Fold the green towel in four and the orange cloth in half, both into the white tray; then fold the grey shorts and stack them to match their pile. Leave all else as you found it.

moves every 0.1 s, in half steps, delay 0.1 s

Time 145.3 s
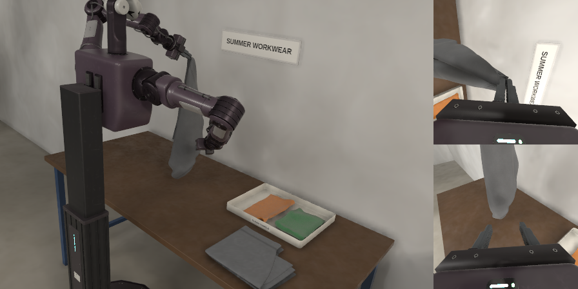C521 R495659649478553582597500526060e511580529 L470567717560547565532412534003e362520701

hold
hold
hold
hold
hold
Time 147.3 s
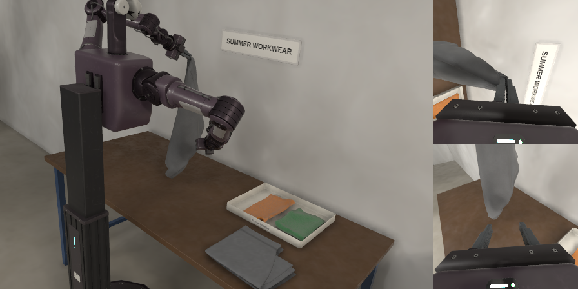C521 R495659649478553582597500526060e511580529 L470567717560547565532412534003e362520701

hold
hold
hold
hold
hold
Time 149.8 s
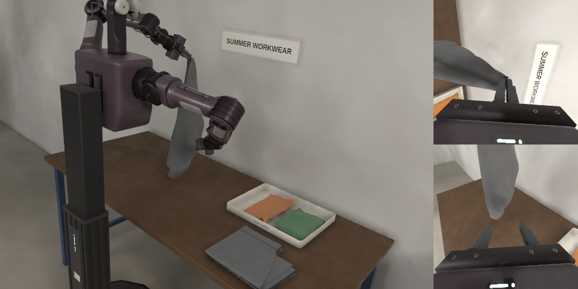C521 R495659649478553582597500526060e511580529 L470567717560547565532412534003e362520701

hold
hold
hold
hold
hold
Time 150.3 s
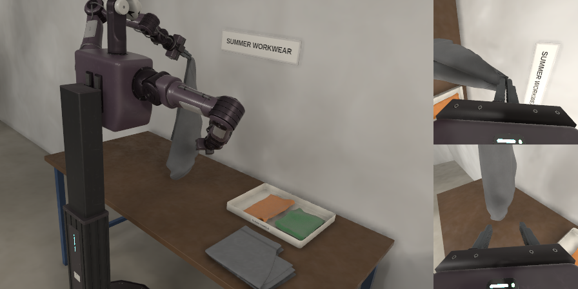C521 R495659649478553582597500526060e511580529 L470567717560547565532412534003e362520701

hold
hold
hold
hold
hold
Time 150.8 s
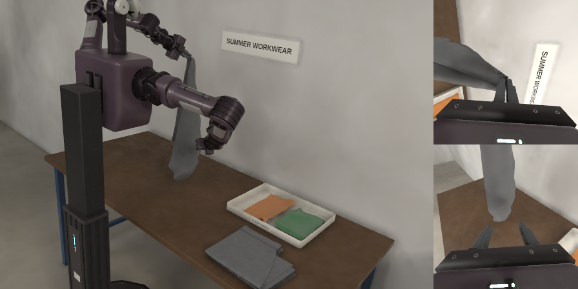C521 R495659649478553582597500526060e511580529 L470567717560547565532412534003e362520701

hold
hold
hold
hold
hold
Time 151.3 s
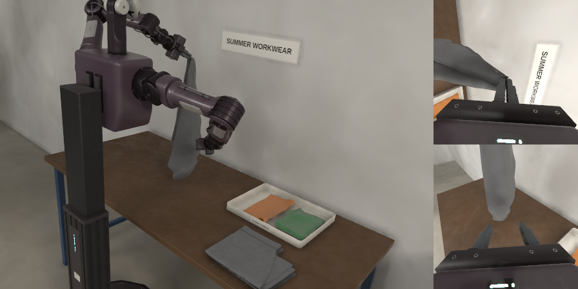C521 R495659649478553582597500526060e511580529 L470567717560547565532412534003e362520701

hold
hold
hold
hold
hold
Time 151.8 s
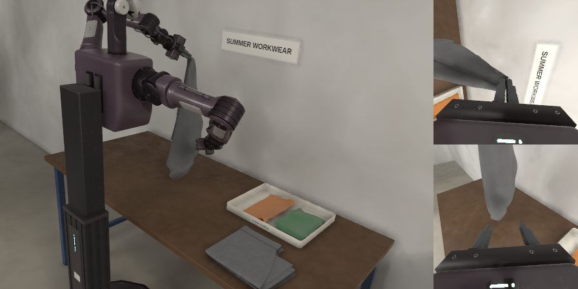C521 R495659649478553582597500526060e511580529 L470567717560547565532412534003e362520701

hold
hold
hold
hold
hold
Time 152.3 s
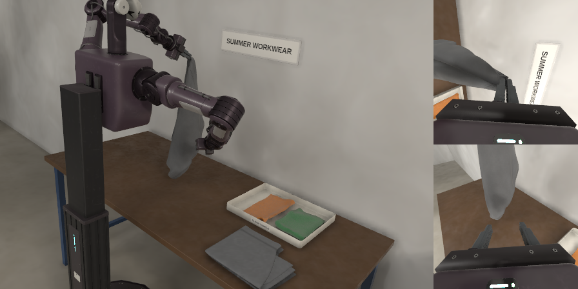C521 R495659649478553582597500526060e511580529 L470567717560547565532412534003e362520701

hold
hold
hold
hold
hold
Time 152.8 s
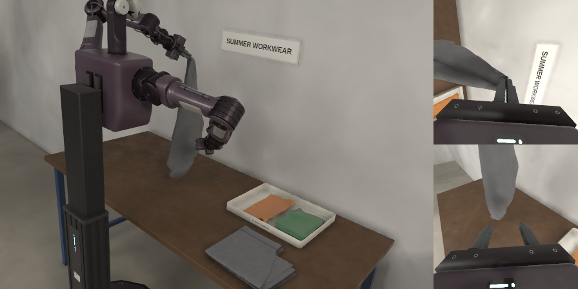C521 R495659649478553582597500526060e511580529 L470567717560547565532412534003e362520701

hold
hold
hold
hold
hold
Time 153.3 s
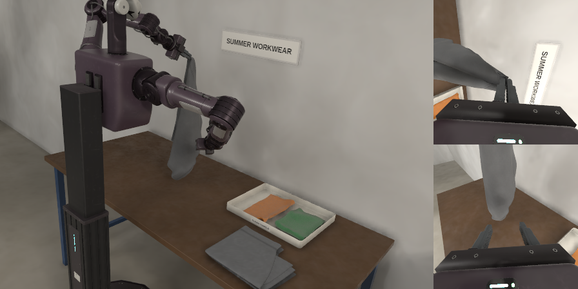C521 R495659649478553582597500526060e511580529 L470567717560547565532412534003e362520701

hold
hold
hold
hold
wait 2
R495498502 L493498501504502502500
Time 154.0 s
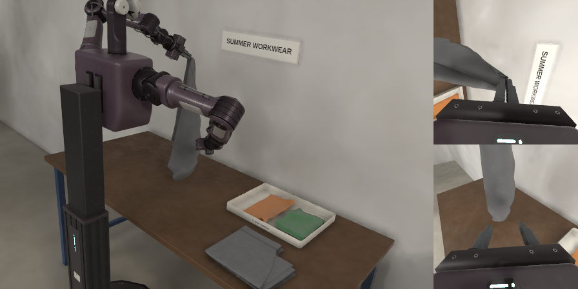C521 R495659649478553582597500526060e511580529 L470567717560547565532412534003e362520701

R494496504500498500500 L491498505508506506500
R490494507 L488496508511508510500
R490492508502498501500 L484496510514510513500
R489492510502496501500 L483498512515512516500
R489492510500496500500 L483498512515512516500
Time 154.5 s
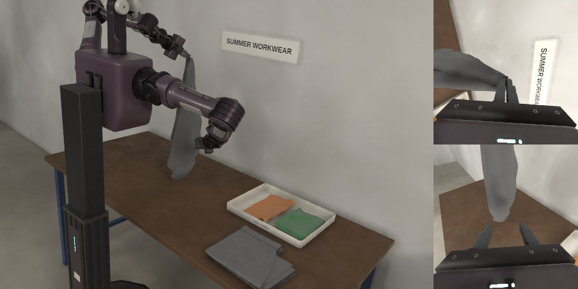C521 R494658651476552582596500527060e511581529 L468567719561547565542413524003e360521701

R489492510500496500500 L484498510517512517500
R489492510 L484498510517512517500
R489494510501496498500 L484498510516512518500
R489492510 L484496510516512518500
R489492510500496500500 L484496510517512517500e485504500
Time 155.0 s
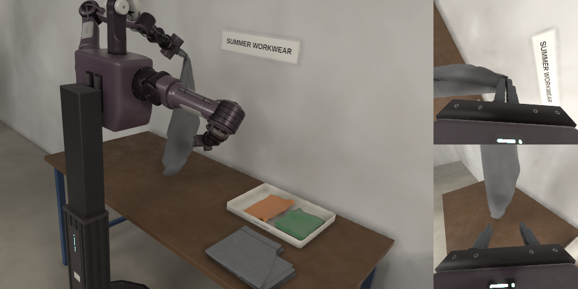C521 R492657654474552581595500531060e512584531 L465567723560548564559419505003e355523702

R489492510 L484498510517514517500e483504499
R489492510502496501500 L483498512517514517500
R489494510 L483498512517512517500
R490494511500496500500 L484498510517512517500
R490492511500496500503 L486498511516512518500
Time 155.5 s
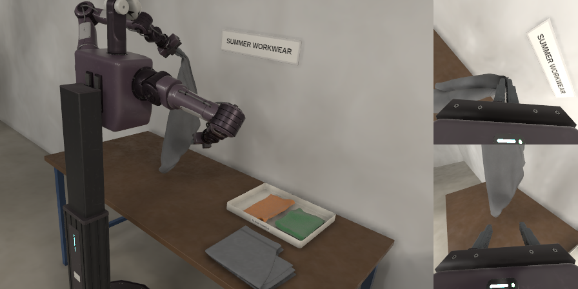C521 R489655657471552581594500534060e513586532 L462567726560548564571431485003e350525703

R489492510 L486496511516512518500
R489492510500498500500 L484496510517512517500
R489492510500496500500 L484496510517514517500e489522515
R490492511501496498500 L484498510517514517500e491524515
R490492511503496499500 L485498513517512517500
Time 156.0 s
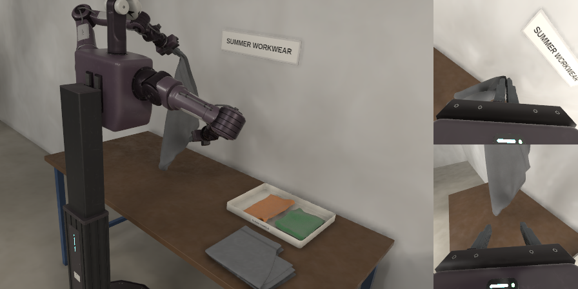C521 R487653661468552580593500537063e513590534 L459567729560548564578447466003e346528704

R490492511502496501500 L486498511517512517500
R491494509500496500500 L485496509517514517500
R490494508500496500500 L484498510517514517500
R489492510502496501500 L484498510517512517500
R490492511502496501500 L484498510517512517500
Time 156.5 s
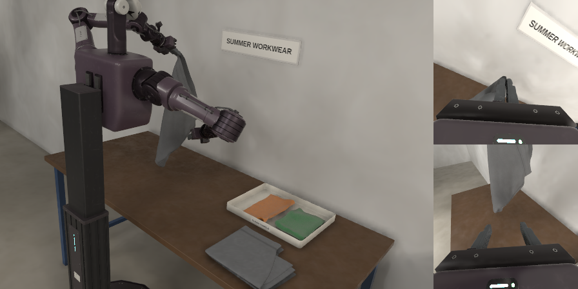C521 R485652664465550579591500541063e514593537 L455567734560548564580469448003e341532705

R490492511500496500500 L486498511516514518500e493520510
R490492511500496500500 L486498511516514518500e492522512
R490492511502496501500 L486498511517512517500
R490492511502496501500 L484496510517512517500
R491492509500496500500 L485496509517512517500
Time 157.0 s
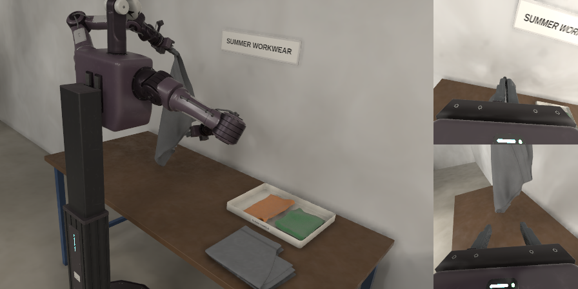C521 R483650668461550578590500544063e515597540 L452567737559549564576492435003e338537707

R491492509500496500500 L487496509517514517500
R490492511502496501500 L487496509517514517500
R490492511502496501503 L486498511517512517500
R490492511 L486498511517512517500
R491492509500496500500 L486498511516512518500
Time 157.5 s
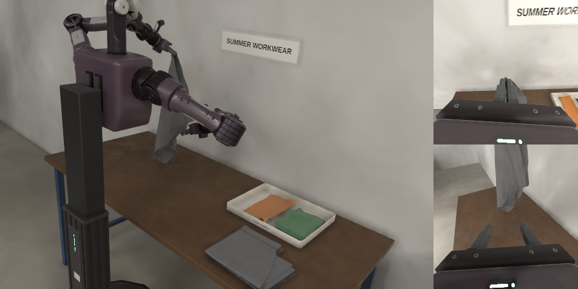C521 R481648672458549577588500547065e516599544 L449567741559549564567515427003e334540707

R491492509 L485496509514514517500
R490492511503496499500 L485496509515514516500
R490492511502496501500 L487498509517512517500
R491492509500496500500 L487498509517512517500
R493492510500496500500 L488496508517514517500
